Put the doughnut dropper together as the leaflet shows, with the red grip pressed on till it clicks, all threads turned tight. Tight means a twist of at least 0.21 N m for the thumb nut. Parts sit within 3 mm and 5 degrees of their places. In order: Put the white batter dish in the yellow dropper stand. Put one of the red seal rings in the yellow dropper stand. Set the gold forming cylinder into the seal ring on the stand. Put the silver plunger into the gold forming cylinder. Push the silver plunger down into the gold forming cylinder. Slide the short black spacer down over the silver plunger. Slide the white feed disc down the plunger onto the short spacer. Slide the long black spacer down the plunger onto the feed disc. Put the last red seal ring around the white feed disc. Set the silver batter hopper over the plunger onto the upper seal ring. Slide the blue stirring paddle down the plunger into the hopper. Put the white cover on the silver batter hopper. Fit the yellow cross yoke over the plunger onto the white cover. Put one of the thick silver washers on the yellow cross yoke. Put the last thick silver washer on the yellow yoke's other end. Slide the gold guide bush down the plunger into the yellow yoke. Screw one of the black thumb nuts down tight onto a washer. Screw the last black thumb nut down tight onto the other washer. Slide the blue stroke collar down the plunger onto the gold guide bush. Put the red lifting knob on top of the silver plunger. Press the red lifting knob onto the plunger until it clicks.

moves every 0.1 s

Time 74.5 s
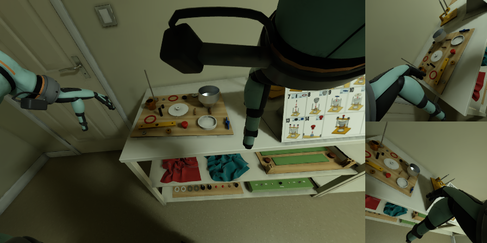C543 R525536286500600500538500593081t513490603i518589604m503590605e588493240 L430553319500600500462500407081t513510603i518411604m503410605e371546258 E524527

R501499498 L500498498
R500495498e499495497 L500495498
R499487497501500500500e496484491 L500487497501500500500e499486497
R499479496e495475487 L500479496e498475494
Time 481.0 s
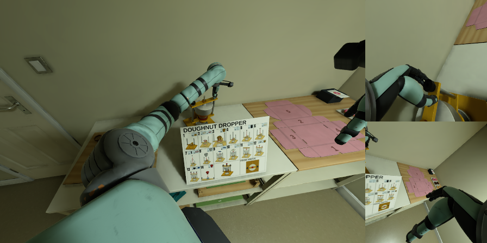C544 R577543289500600500578500562081t513490603i518589604m503590605e591491206 L546601412500600500477500403037t512482605i518433606m503434606e483579346 E552541

L513497492i501510499
L512498492i500510499m501507499
L511498494m501509499
L506498507i499499500m501511498
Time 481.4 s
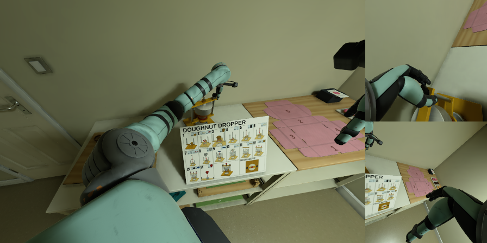C544 R576543289500600500578500562081t513490603i518589604m503590605e590491206 L551601412500600500476500403031t512483605i518443605m504436606e487578346 E552541

L499498519i500496501m500510498
L491498517m500504499
L486498509m500498500
L482498504i500499500m500496501
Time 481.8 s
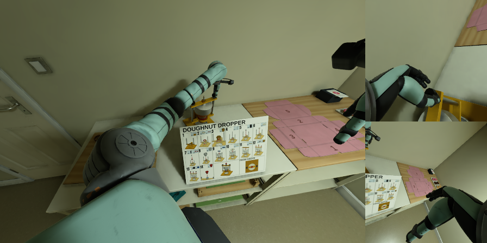C544 R576543289500600500578500562081t513490603i518589604m503590605e590491207 L547601418500600499476499403035t517487605i518439606m504441605e487575347 E552541

L481499502
L484499491t494493499
L489499481t495493499
L499499483t499498500
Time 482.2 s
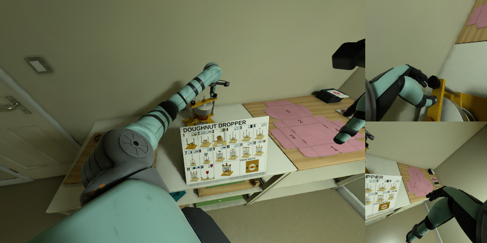C544 R576543289500600500578500562081t513490603i518589604m503590605e591491206 L542602414500600500477500403032t511482604i518436606m504439605e480579347 E552541

L508498490t501500500
L513497492
L514498492t501501500i501506499
L514498493i501510499
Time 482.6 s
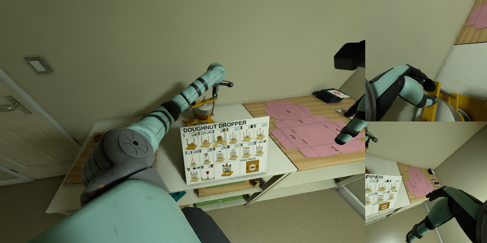C544 R577543289500600500578500562081t513490603i518589604m503590605e591491206 L546602412499600500477500403037t512483604i518432606m503434606e483579346 E552541

L514498492i500511499
L513498491i500510499m501506499
L511498495i500507499m501509498
L505498508i500499500m501511498
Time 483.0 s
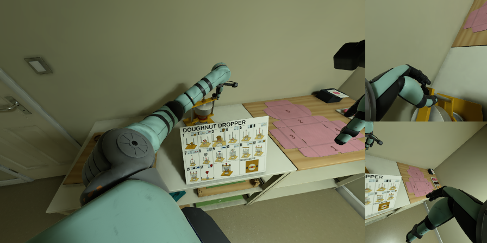C544 R576543289500600500578500562081t513490603i518589604m503590605e590491206 L551602412500600500476500403030t513483604i518443605m504436605e487578346 E552541

L499498519i500496501m500509498
L498498515m500503499
Lm500498500
Lm500496501
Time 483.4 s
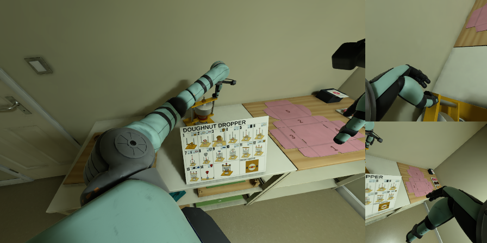C544 R576543289500600500578500562081t513490603i518589604m503590605e590491206 L550602417500600499476499403032t513484605i518439606m504441604e490574346 E552541

hold
L498498498
L493498500t500498500
L486498502
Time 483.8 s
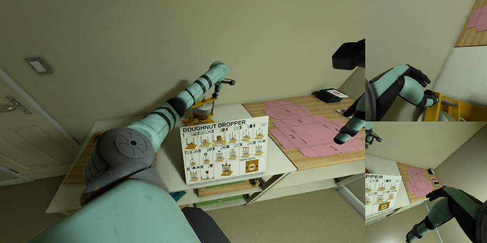C544 R576543289500600500578500562081t513490603i518589604m503590605e590491207 L549602418500600500476500403033t516484605i518439606m504438605e489575347 E552541

L482498503t498498500
L481498502t494496500
L483499492t493493499e481506502
L488499482t495493499
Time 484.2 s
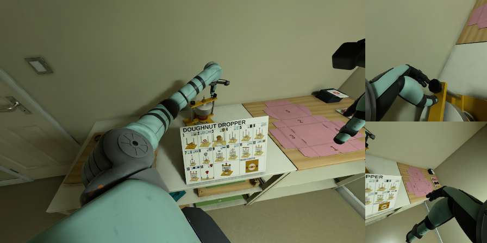C544 R576543289500600500578500562081t513490603i518589604m503590605e590491207 L542602416500600500476500403031t512482605i518439606m504438605e482577348 E552541

L499499483t499498500
L508498490t501501500
L513497492i500504499
L514498492i501506499
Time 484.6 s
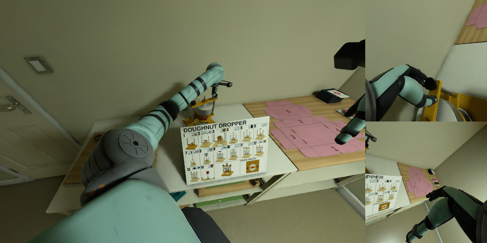C544 R577543289500600500578500562081t513490603i518589604m503590605e591491206 L545602412500600500477500403036t512482604i517431606m503436605e482578346 E552541

L514498493t501501500i501510499
L514498492i501511499
L512498492i500510499m501507499
L510498495i500504499m501510499
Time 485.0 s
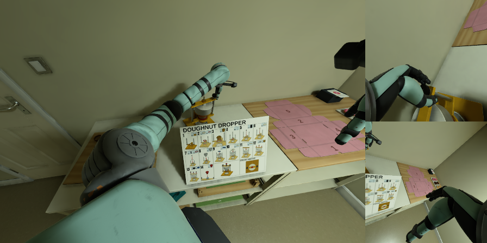C544 R576543289500600500578500562081t513490603i518589604m503590605e590491206 L550602411500600500477500403033t513483604i518442605m503433606e485578346 E552541

L505498508i499498500m500511498
L498498520m500509498
L491498517i500496501m500503499
L486498508m500498500
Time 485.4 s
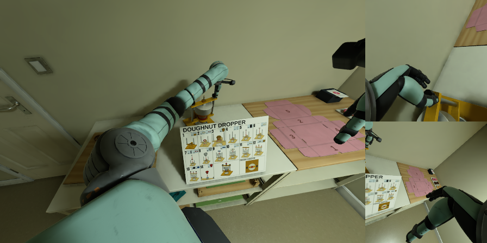C544 R576543289500600500578500562081t513490603i518589604m503590605e590491207 L548602418500600499476499403032t516485605i518439605m504442604e488574347 E552541

L482498504m500496501
L481499502t495497500
L483499492t494494500
L489499481t495493499
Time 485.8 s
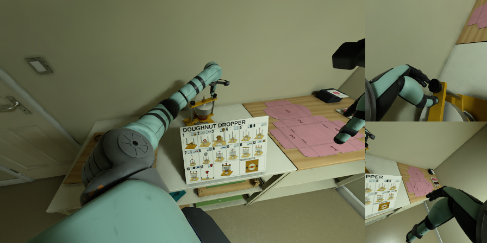C544 R576543289500600500578500562081t513490603i518589604m503590605e590491207 L542602416500600500476500403033t512484605i518438606m504438605e482577348 E552541

L499498483t499498500
L508498490t501500500
L513498493i500504499
L514498493i500507499
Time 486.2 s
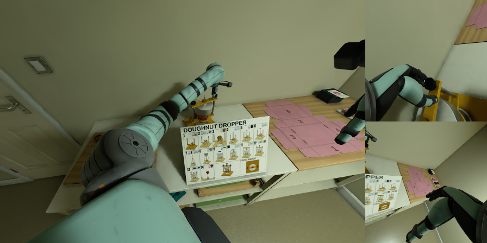C544 R577543289500600500578500562081t513490603i518589604m503590605e591491206 L545602412500600500477500403036t512483605i517431606m503437606e482579346 E552541

L513498492i501510499
L513497492i501511499
L513498492i500510499m501507499
L511498495i500506499m501509498
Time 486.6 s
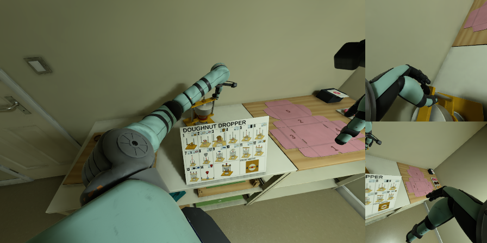C544 R576543289500600500578500562081t513490603i518589604m503590605e590491206 L550602411500600500476500403033t513483605i518442605m503433606e485578346 E552541

L505498507i500499500m501510498
L498498519i500496501m500509498
L491498517m500504500
L486498509m500498501
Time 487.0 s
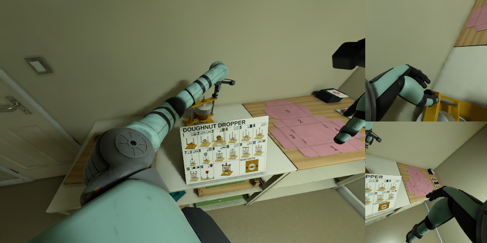C544 R576543289500600500578500562081t513490603i518589604m503590605e590491207 L548602418500600499476499403032t516485605i518439605m504442605e488574347 E552541

L482498504
L481498501t495496499
L484499492t494493499
L489499481t495493499m500499500
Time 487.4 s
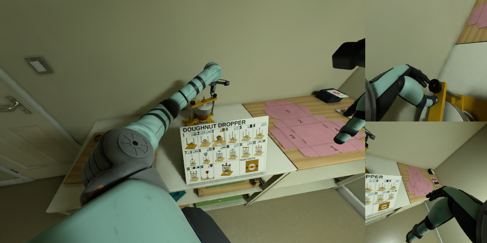C544 R576543289500600500578500562081t513490603i518589604m503590605e590491206 L542602416500600500476500403031t512483604i518439606m504439605e482577347 E552541

L499499483t499498500
L508498490t501501500
L513497492i500504499
L514498492i501507499
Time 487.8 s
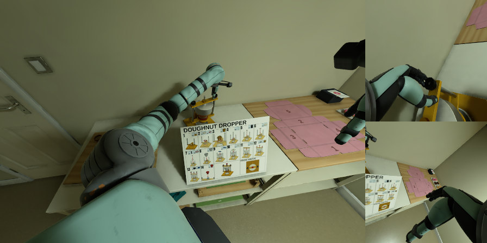C544 R577543289500600500578500562081t513490603i518589604m503590605e591491206 L545602412500600500477500403036t512483604i517431606m503437606e482579346 E552541

L514498493i501510499
L514498492i501511499
L513498492i500510499m501507499
L511498495m501509498
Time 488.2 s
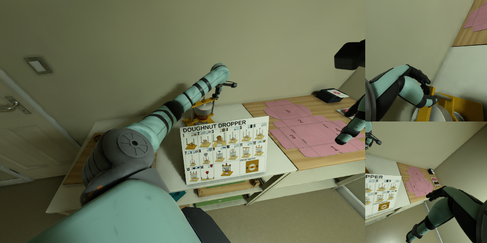C544 R576543289500600500578500562081t513490603i518589604m503590605e590491206 L550602411500600500477500403033t513483604i518442605m503433606e486578346 E552541

L505498507i499499500m501510498
L499498519i500496501m500509498
L498498515m500503499
L499498505m500498500
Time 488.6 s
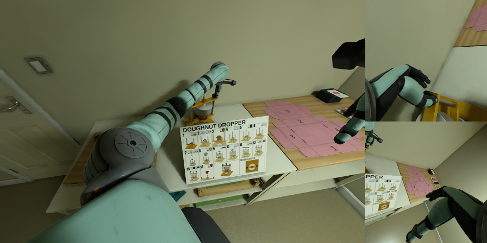C544 R576543289500600500578500562081t513490603i518589604m503590605e590491206 L550602417500600499476499403030t513484604i518439606m504442604e490574347 E552541

Li500499500m500496501
Lt500499500
L498498498
L493498500t500498500
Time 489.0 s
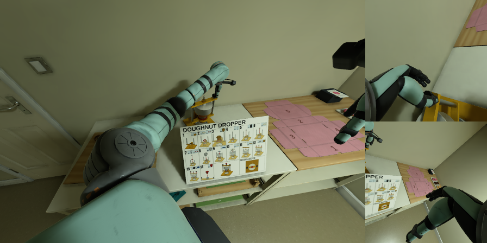C544 R576543289500600500578500562081t513490603i518589604m503590605e590491207 L550602417500600500476500403033t514484605i518439606m504438605e489574347 E552541

L486498502
L482499503t498498500
L481499502t494496500
L483499492t493493499e481505502
